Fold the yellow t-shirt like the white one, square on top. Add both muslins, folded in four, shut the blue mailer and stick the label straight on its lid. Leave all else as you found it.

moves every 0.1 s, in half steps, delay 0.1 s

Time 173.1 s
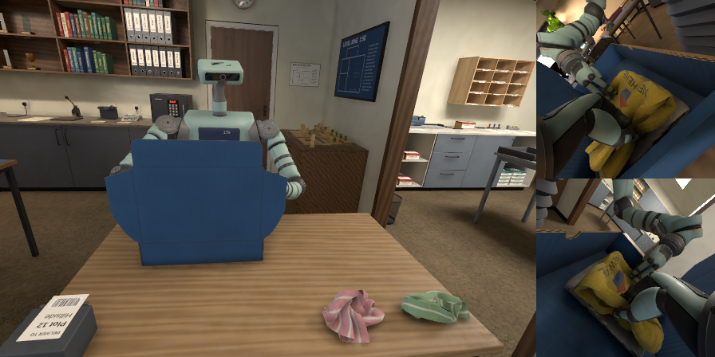C520 R452630459517599502598483512002t513530606i520544606m503546606e359593490 L481630463501600500599499513003t513471605i515455606m504456605e536609524

R492496503t499486500i498514499m501512500 L501496502501500496500t499512500i502486499m500486501
R494496502t500492500i499508500m500506500 L501496502t500507500i501494499m500493500
R494496500500498500500i499502500m500501500 L501496502501500497500i501499500m500498500
Ri500499500 L503496501501500497500m500501500
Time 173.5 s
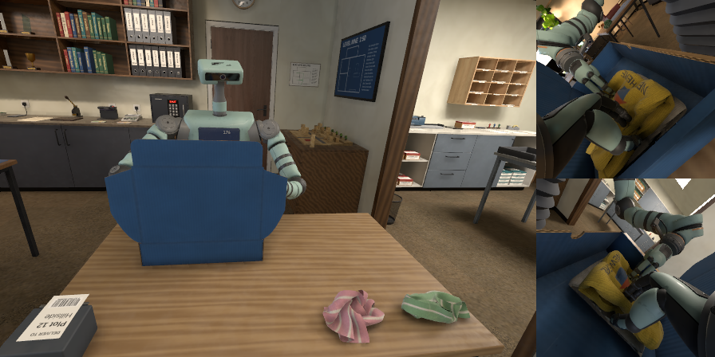C520 R451630459517599502598483512028t512520604i517560605m504559605e358592490 L481630463504600501599496513028t513480604i518440605m504440605e536608523

R496496501 Lt500500501
L501496502499500498500
Rt500501500
L499498503t500499500
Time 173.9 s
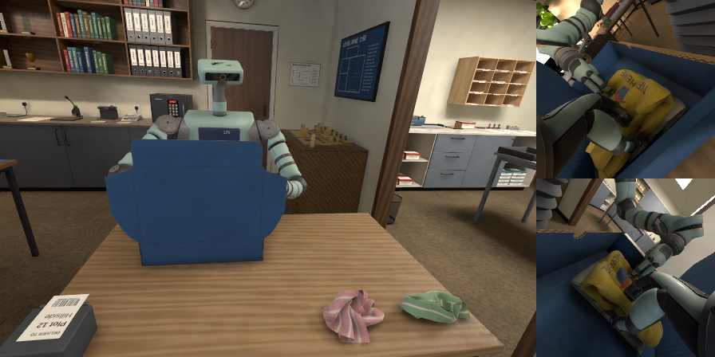C520 R450630459517599502598483513027t513519604i517559605m503559605e358592490 L482629463505600501599495513027t513481605i518441605m504441605e536607523

hold
R501496502 L499496503
R501486502 L501486502
R499476503 L501476502
R497464503499500504500 L501464504
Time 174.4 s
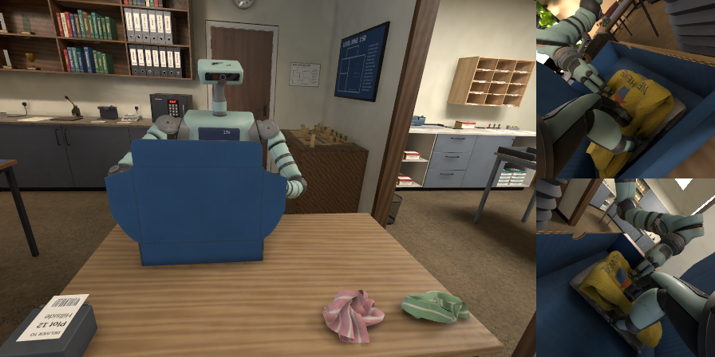C520 R450629459517599502598483513026t513520604i517559605m503559605e358592490 L482628463505600501599495513026t513480605i518441605m504441605e537607522

R497456503500502506500 L501454504e508482485
R497450503498504507500 L503450503499498503500
R496450501499506509500 L506452504499494504500
R494450502500506513500 L510452505499492504500
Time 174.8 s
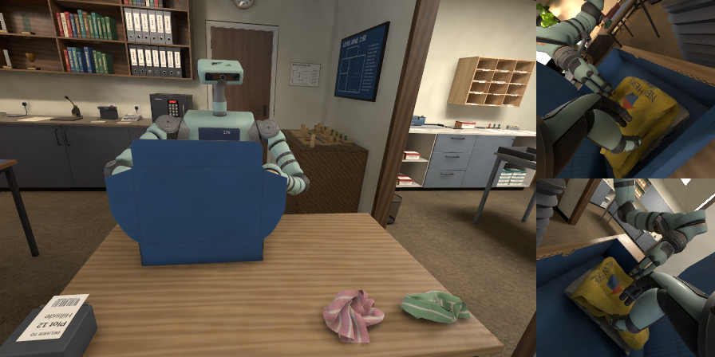C520 R449620459513599501598487512026t513520604i517559605m503559605e356586487 L482620463505600500599495514026t513480605i518441605m504441605e539603520

R493452504499508515500 L512450504499492504500
R491452505499510515500 L513452506499490504500
R489452506499512511500 L513454508499486504500
R487452506500518506500 L514454510499482504500e516486503
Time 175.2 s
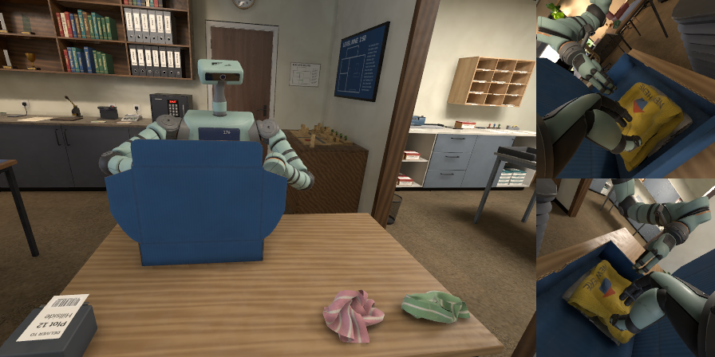C520 R447610459503600500600497505026t513520604i517559605m503559605e356575483 L485610464501600500598499520026t513480605i518441605m504441605e544598519

R485454507501522502500 L512454511501478502500
R484454509500524500500 L513454513500476500500
R484454509500524500500 L515454514500476500500
R483456512500524500500 L518456517500476500500
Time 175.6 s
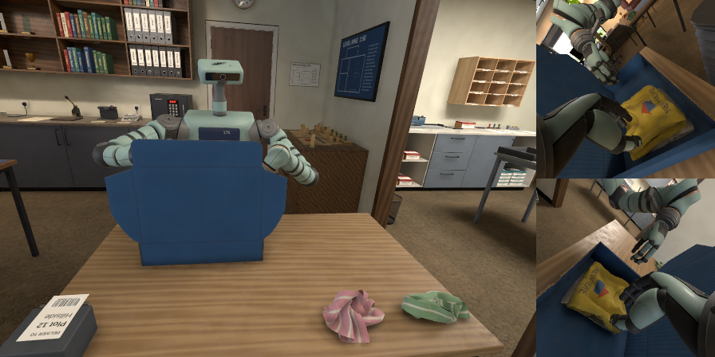C520 R444600460500600500599500490026t513520604i517559605m503559605e352567483 L488600466500600500593500536026t513480605i518441605m504441605e549594520

R483458512500524500500 L518458517500478500500
R485464511500520500500 L513466515500482500500
R489474510500512500500 L508474512500486500500e509488503
R493486504500506500500 L504486507
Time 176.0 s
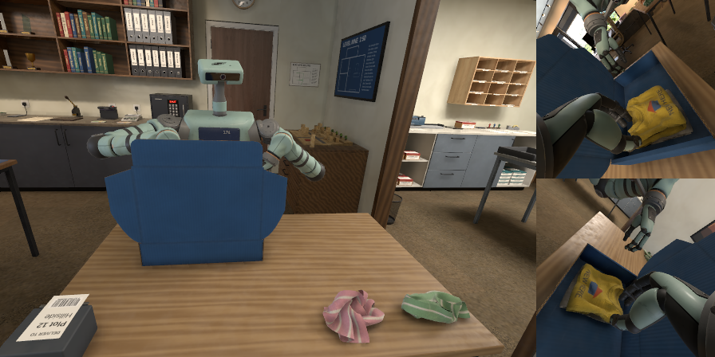C520 R441592462500600500596499472026t513520604i517559605m503559605e347560484 L491592469500600500586500551026t513480605i518441605m504441605e555588522

hold
R499498503
hold
L499496503
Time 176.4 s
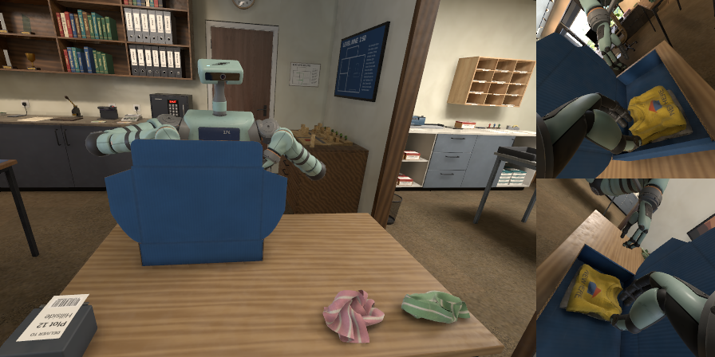C520 R440590463500600500595499470026t513520604i517559605m503559605e346559484 L492590470500600500585500553026t513480605i518441605m504441605e556587522

B500505500
B500513500
B501523500
R509496503501500502500 B501532500
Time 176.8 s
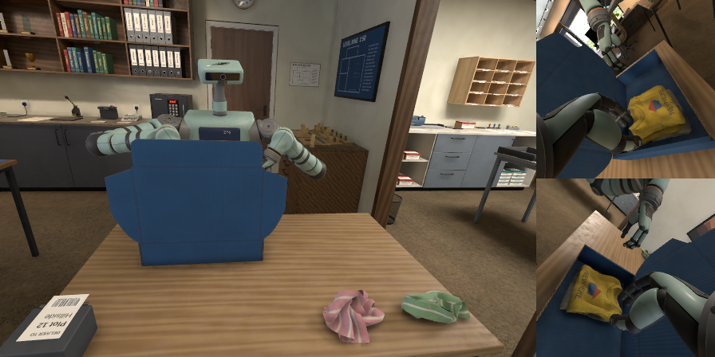C520 R441590463501600500595499470026t513520604i517559605m503559605e349559485 L493590470501600500585500553026t513480605i518441605m504441605e558587522

B501540500
B501547500
B502554500
B502559501
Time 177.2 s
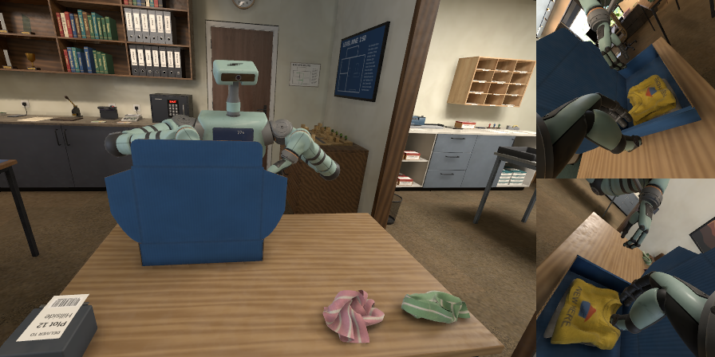C520 R459590465500600500595500470026t513520604i517559605m503559605e366559486 L511590471500600500585500553026t513480605i518441605m504441605e575587524

R503498501 B502563501
L505498503 B502566500
B502568500
B502569500
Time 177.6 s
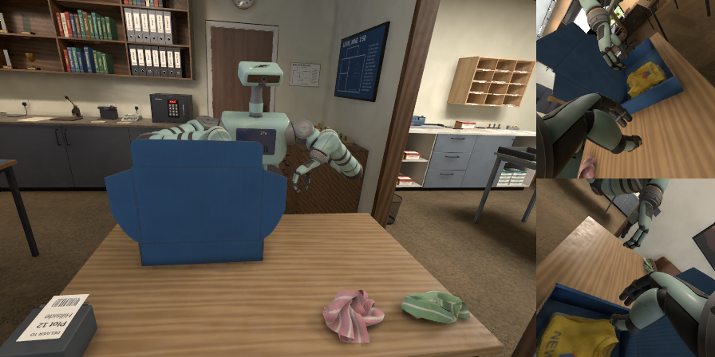C520 R486590467500600500595500470026t513520604i517559605m503559605e393559489 L538590474500600500585500553026t513480605i518441605m504441605e603587527

B502568501
B501566501
B501562500
B502557500
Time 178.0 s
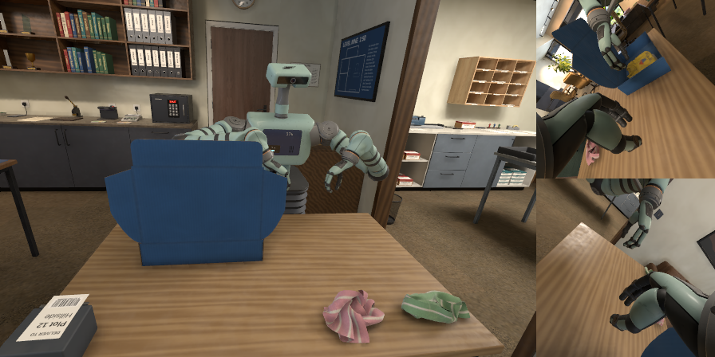C520 R517590470500600500595500470026t513520604i517559605m503559605e423559491 L569590477500600500585500553026t513480605i518441605m504441605e633587530

B502550500
B501544500
B501536500
B501528500
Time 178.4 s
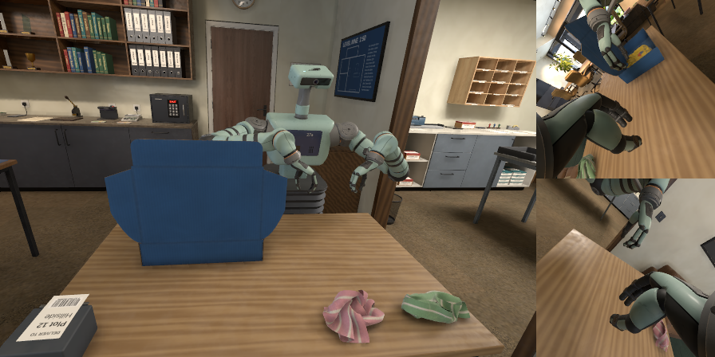C520 R540590472500600500595500470026t513520604i517559605m503559605e446559494 L592591479500600500585500553026t513480605i518441605m504441605e655587532

B500519500
B500510500
hold
hold
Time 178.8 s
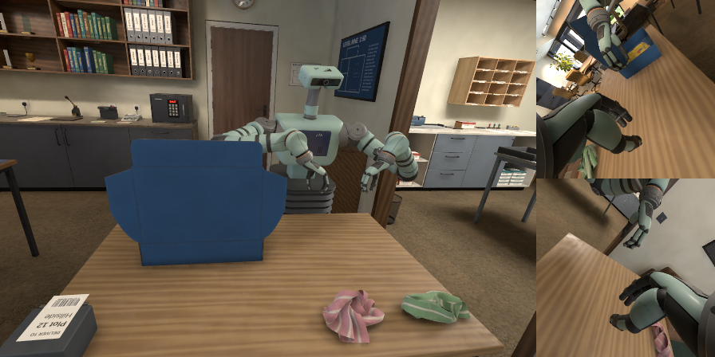C520 R549590473500600500595500470026t513520604i517559605m503559605e455559495 L601590481500600500585500553026t513480605i518441605m504441605e664587533

hold
hold
hold
R503498503 L503500503
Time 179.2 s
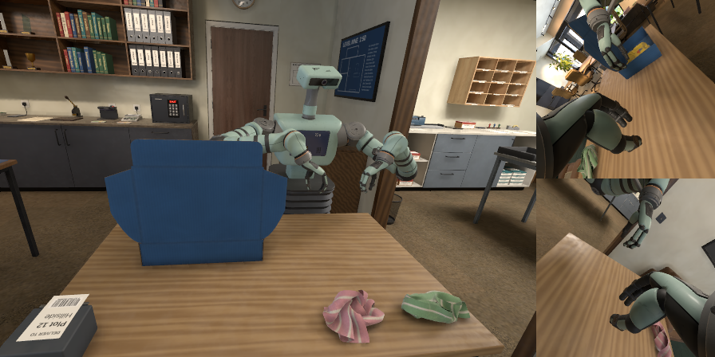C520 R548590473500600500595500470026t513520604i517559605m503559605e455559495 L600590480500600500585500553026t513480605i518441605m504441605e664587533

R501510502e501506496 L501510502e524480503
R498528501e499518490 L498526501e543466503
R497542499502500499500e497532486 L499542498502500499500e544476500
R499550498e497540486 L499550498e535490499
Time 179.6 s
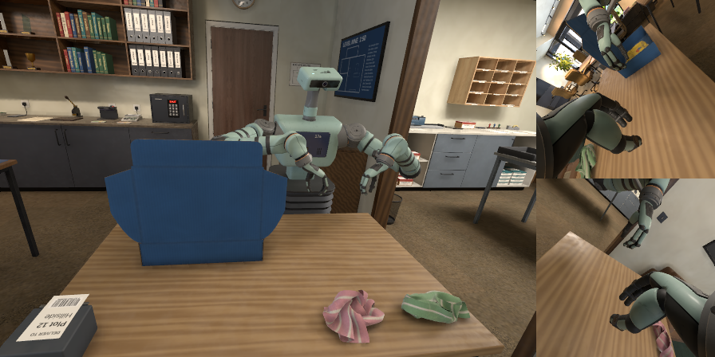C520 R548594473500600500595500470026t513520604i517559605m503559605e454560494 L600594481500600500585500553026t513480605i518441605m504441605e669583534

R500550500e497542486 L500548500501500502500e527500499
R499540503e497538486 L499538503e520508496
R499534504e499536484 L499534504e516512492
R499536504e499538484 L499536504e516512492
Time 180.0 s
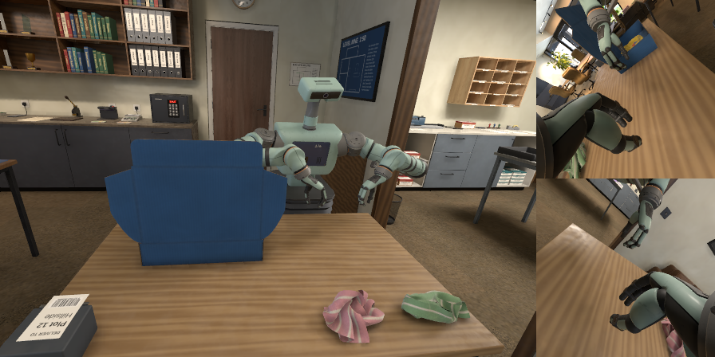C520 R548605473500600501595500470026t513520604i517559605m503559605e453569491 L600605480500600501585500553026t513480605i518441605m504441605e675583534

R499534503e499536484 L499534503e514512491
R499524503e499530484 L499524503e514506491
R499508504498500501500e499516485 L499508504498500501500e510498492
R500496506 L499496504e505492496
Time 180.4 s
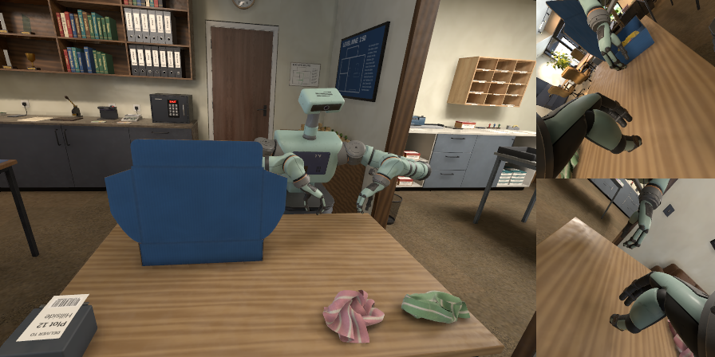C520 R548613473500600501595500470026t513520604i517559605m503558605e453576488 L600613480500600501585500553026t513480605i518441605m504441605e679585532

L499492504
hold
R499500503
hold
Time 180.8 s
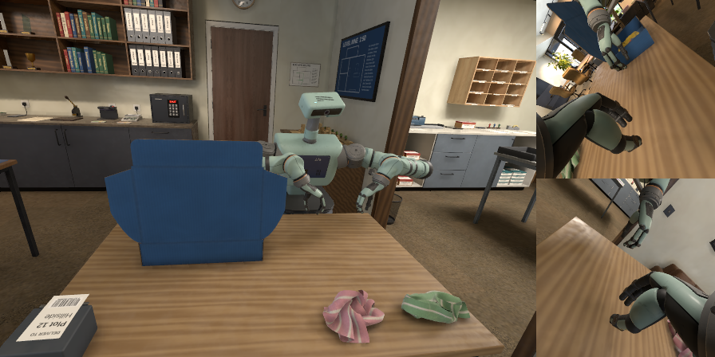C520 R548612474500600500595500470026t513520604i517559605m503559605e453576487 L600612481500600500585500553026t513480605i518441605m504441605e680583532

R500498494500504500500t500498500i500502500m500502500 L500498494500498500500t500502500i500498500m500498500
R504494486500510500500 L503494482500494500500
R507490477500518500500 L504490469499488498500
R511486465500526500500 L504486454499482498500
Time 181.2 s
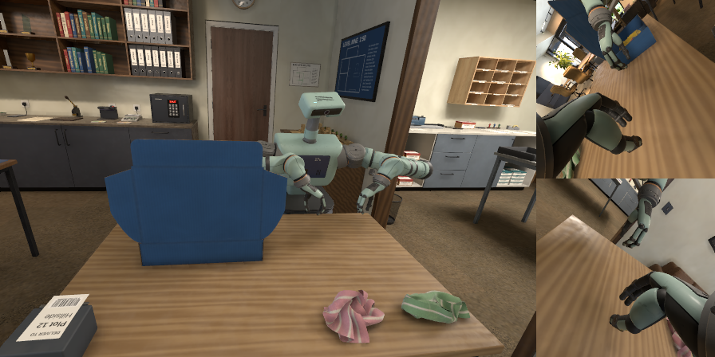C520 R549612472500600500594500467028t513519604i517560605m503560605e453576486 L600612478500600500583500555029t513481605i518440605m504440605e679583531

R513484458500530500500 L505482446500478500500
R512484454498532501500 L506484443500478500500
R510484454497532499500 L506484443498478501500
R508484455499532498500 L505484446498478501500
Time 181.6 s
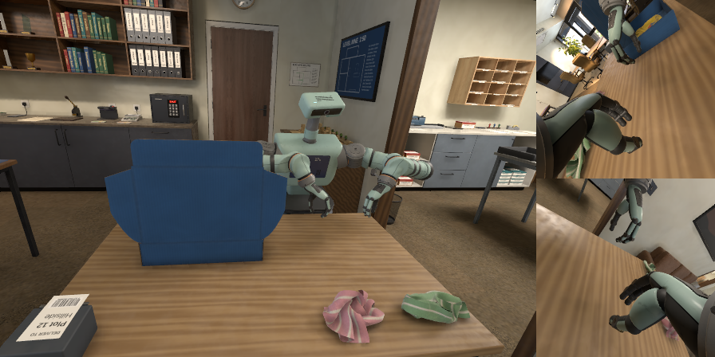C520 R551609462500600500585501447030t513518604i517561605m503560605e458573484 L602609467500600501574499567030t513482605i518439605m504439605e676582525

R508486453500532500500 L505486446497478499500
R507488451498532501500 L503488444497480499500
R506490449498532501500 L505488444500480500500
R506490449500532500500 L505490446500478500500
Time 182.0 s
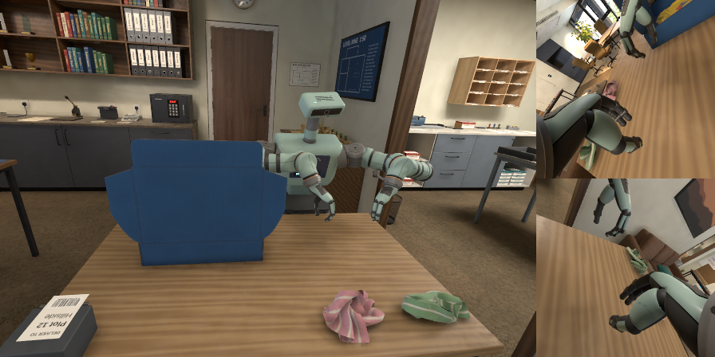C520 R553607452500600500570500428030t513518604i517561605m503560605e464570481 L603607454500600500563500578030t513482605i518439605m504439605e672581519

R506490449500532500500 L503492444498478501500
R506494449498532501500 L503494444497478499500
R506496448497530499500 L503494444497478499500
R503498446497530499500 L503496446498480501500
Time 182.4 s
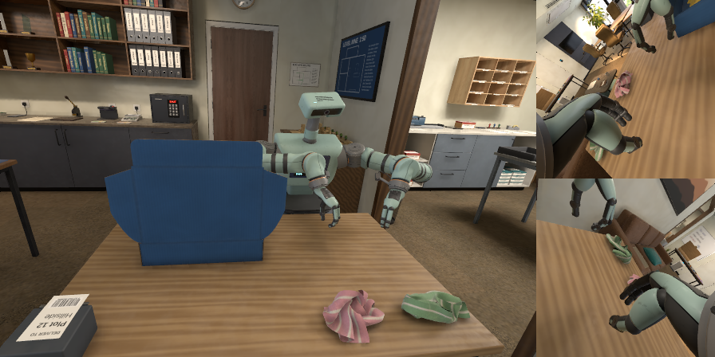C520 R555606440500600501550501413030t513518604i517561605m503560605e471568478 L604606441500600501549499587030t513482605i518439605m504439605e666580512

R501496445498532501500 L499498446498482501500
R499498446498532501500 L496498444497482499500
R496498444500530500500 L494498445499480498500
R493498441500530500500 L492496444497480499500
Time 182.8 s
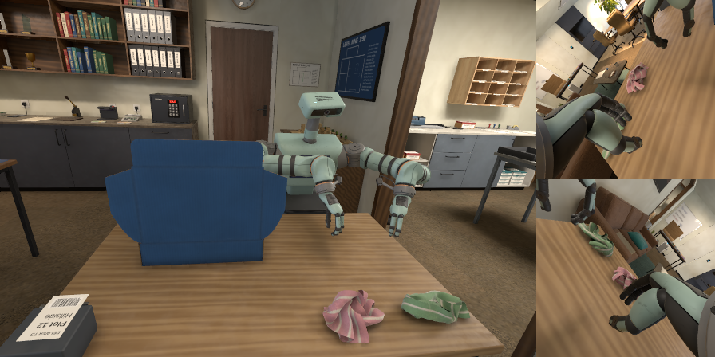C520 R556606427500600500528500404030t513518604i517561605m503560605e478567476 L605606429500600500536500593030t513482605i518439605m504439605e659580505

R493498439498532501500 L490496444497482499500
R491496440498532501500 L490498444498482501500
R488496439498530501500 L490498444498480501500
R486498437498530501500 L487496443497480499500
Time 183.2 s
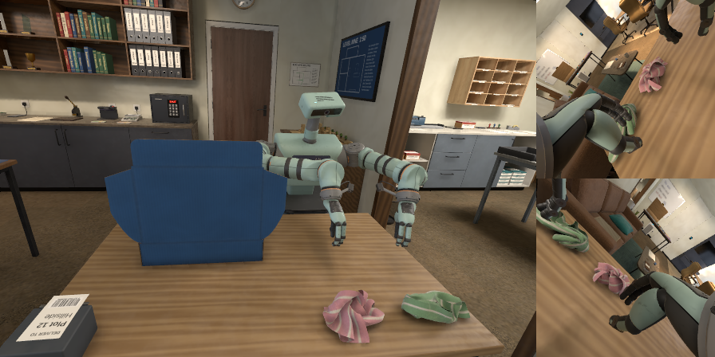C520 R554605413500600501505501400030t513518604i517561605m503560605e488567475 L603606416500600501522499598030t513482605i518439605m504439605e649579498

R487498443497528499500 L487496449497484499500
R490498457497522499500 L490498463497488499500
R494498477498514501500 L493498479498492501500
R497498492
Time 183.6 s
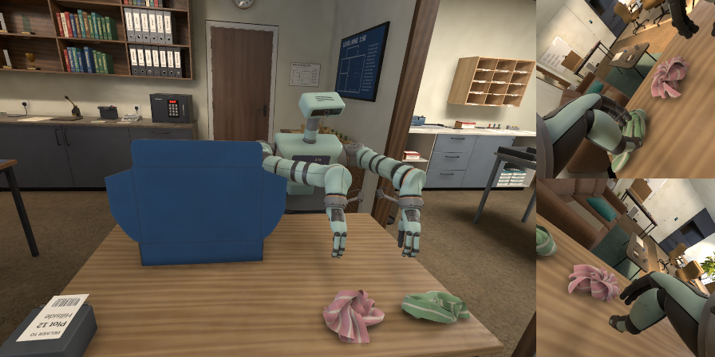C520 R552606400501600501484501401030t513518604i517561605m503560605e499567474 L601606404500600501509499600030t513482605i518439605m504439605e636577493

hold
hold
hold
R496494518500494500500 L489498499t500497500i500501500
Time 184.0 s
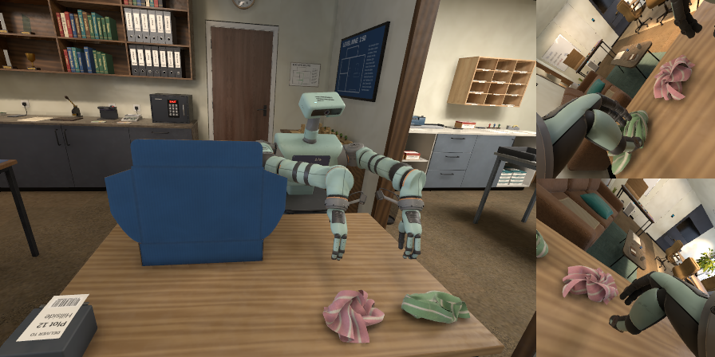C520 R552606399500600500482500402030t513518604i517561605m503560605e501567474 L601606403500600500508500600030t513482605i518439605m504439605e635576492

R495490535500488500500 L478498499t500491498i499504499m500502499
R489486550500484500500 L467500496499498498500t500497500i500501500m500501500
R487484563500478500500 L462502494t500492498i500505499m500503499
R485484568500476500500 L458504495t500504501i500500501m500501501
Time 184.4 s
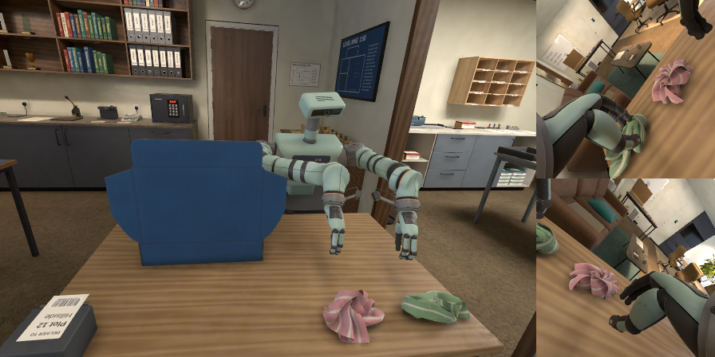C520 R551604405500600500489500401030t513518604i517561605m503560605e493567474 L597606402500600500507500600023t513476604i518442605m504440605e631576491

R485484568502476499500 L461508496
R485486568502476499500 L465510495500498500500t500505501
R484488566502474499500e444490516 L466512494i500499500
R484488566502474499500e451492516 L469512496498498501500
